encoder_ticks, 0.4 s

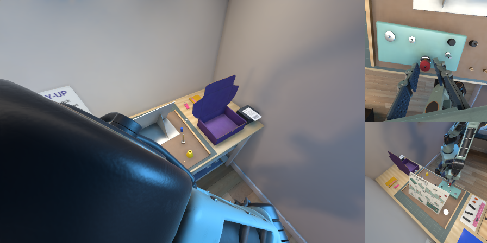R joints -109 32 -32 112 24 43 171, 84 444 942, 0 -1 -100, 95 -31 0, 36. Torso joints 393. Base. Camera -6 158 1526, 63 19 -75, 29 -96 0
811,2408,1688,3326,2320,2537,3994,36,393,0,0,2048

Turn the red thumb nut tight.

879,2387,1777,3327,2244,2521,3584,36,392,0,0,2048
